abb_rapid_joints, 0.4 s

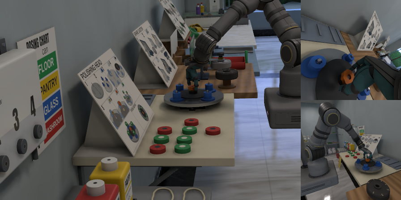R joints 58 38 75 121 97 -72 -59, 458 -43 74, 0 0 -100, 47 -88 0, 30, tips 13 10 105, 12 69 106, 5 36 62. Torso joints 536. Base. Camera 309 1897 581, 16 -95 -27, -99 -15 -6
MoveAbsJ [57.5,37.7,75.4,121.0,97.4,-72.2,-59.2], vmax, fine, tool0;
g_MoveTo 30.1;
Set_thumb [12.6,10.0,104.9];
Set_index [12.2,69.0,105.6];
Set_middle [5.2,36.3,62.0];
Set_torso [535.9];
Set_base [0.0,0.0,0.0];

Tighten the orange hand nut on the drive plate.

MoveAbsJ [76.8,37.9,86.4,130.5,87.7,-53.0,-82.4], vmax, fine, tool0;
Set_thumb [12.5,10.3,104.8];
Set_middle [5.2,36.3,62.1];
Set_torso [534.4];
Set_base [0.1,-0.2,0.0];
